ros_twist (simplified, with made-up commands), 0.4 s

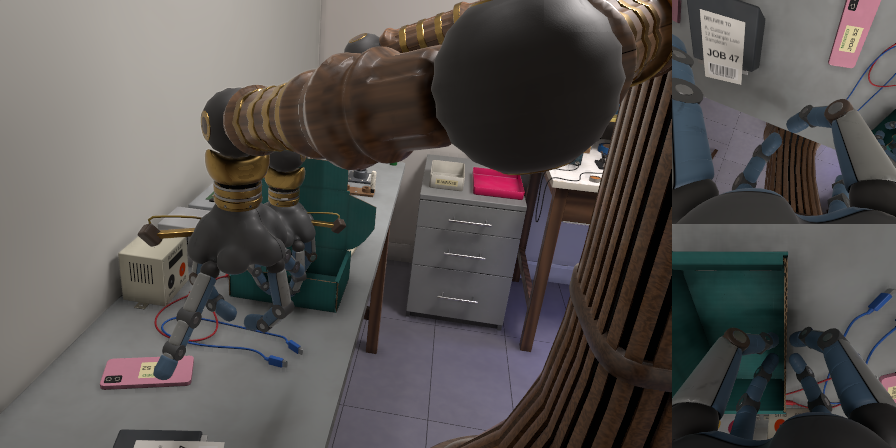R 573 6 850, 0 0 -100, 73 68 0, 29, tips 0 -24 179, 25 0 179, 0 25 179, -25 0 179. L 546 363 994, 0 -1 -100, 94 -34 0, 17, tips 0 19 163, 145 0 159, 0 -18 163, -145 0 159. Base. Camera 330 1024 1465, 13 -90 -42, -99 -16 5

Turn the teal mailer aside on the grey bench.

right_twist: {linear: {x: 0.000, y: 0.000, z: 0.000}, angular: {x: 0.00, y: 0.00, z: 0.00}}
right_gripper: {position: 0.008}
right_thumb: {thumb_x: 0.000, thumb_y: 0.007, thumb_z: 0.000}
right_index: {index_x: -0.008, index_y: 0.000, index_z: 0.001}
right_middle: {middle_x: 0.000, middle_y: -0.009, middle_z: 0.001}
right_ring: {ring_x: 0.009, ring_y: 0.000, ring_z: 0.001}
left_twist: {linear: {x: 0.000, y: 0.000, z: 0.000}, angular: {x: 0.00, y: 0.00, z: 0.00}}
left_gripper: {position: 0.017}
left_thumb: {thumb_x: 0.000, thumb_y: 0.000, thumb_z: 0.000}
left_index: {index_x: 0.000, index_y: 0.000, index_z: 0.000}
left_middle: {middle_x: 0.000, middle_y: 0.000, middle_z: 0.000}
left_ring: {ring_x: 0.000, ring_y: 0.000, ring_z: 0.000}
cmd_vel: {linear: {x: 0.000, y: 0.000}, angular: {z: 0.000}}
